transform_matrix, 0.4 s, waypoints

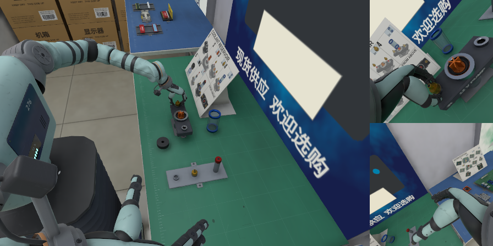R 362 -303 528, 44 75 -48, 71 -63 -33, 81, tips 13 -10 103, 18 89 104, 3 90 105. L 505 354 84, -2 0 -100, -100 5 2, 29, tips 13 -19 104, 20 -61 105, 6 -60 105. Base. Camera 352 -412 801, 17 65 -74, 98 -22 3
right matrix: 0.552 0.705 0.445 0.362 0.194 -0.627 0.754 -0.303 0.811 -0.330 -0.483 0.528; gripper: 0.081; thumb: 0.013 -0.010 0.103; index: 0.018 0.089 0.104; middle: 0.003 0.090 0.105
left matrix: -0.046 -0.999 -0.025 0.505 -0.999 0.046 -0.004 0.354 0.005 0.025 -1.000 0.084; gripper: 0.029; thumb: 0.013 -0.019 0.104; index: 0.020 -0.061 0.105; middle: 0.006 -0.060 0.105
base: 0.000 0.000 0.000

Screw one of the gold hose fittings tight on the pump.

right matrix: 0.553 0.705 0.444 0.363 0.193 -0.627 0.755 -0.303 0.810 -0.332 -0.483 0.528
left matrix: 0.678 -0.735 0.001 0.508 -0.735 -0.678 -0.003 0.353 0.003 0.001 -1.000 0.085; gripper: 0.023; thumb: 0.013 -0.023 0.104; index: 0.020 -0.056 0.105; middle: 0.006 -0.055 0.105
